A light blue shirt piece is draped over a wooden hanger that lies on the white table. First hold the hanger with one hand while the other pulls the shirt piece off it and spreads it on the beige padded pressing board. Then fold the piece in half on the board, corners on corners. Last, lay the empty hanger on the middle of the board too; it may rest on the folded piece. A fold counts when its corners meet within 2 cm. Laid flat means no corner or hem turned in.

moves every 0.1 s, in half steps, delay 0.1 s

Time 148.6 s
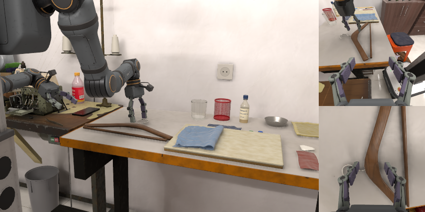C513 R476591560514598490443500418067e450538487 L397574562581547464460500408090e335542503

R499536496
R499524496
hold
hold
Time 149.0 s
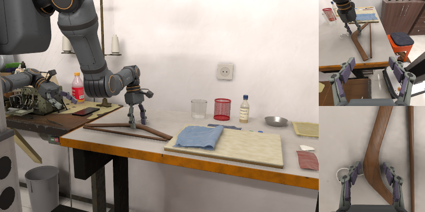C513 R476596560514598490443500418064e450539487 L397574562581547464460500408090e335542503

R500498498500500500490
R500498500
hold
hold
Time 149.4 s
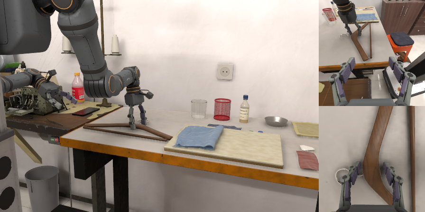C513 R476597560514598490443500418063e450539487 L397574562581547464460500408090e335542503

hold
hold
R499502496500500500490
R499500496500500500490
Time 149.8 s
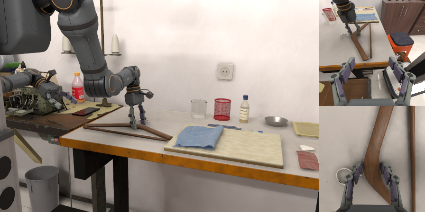C513 R477596561514598490443500418054e450538487 L397574562581547464460500408090e335542503

R499502496500500500492
hold
R500502498500500500490
hold
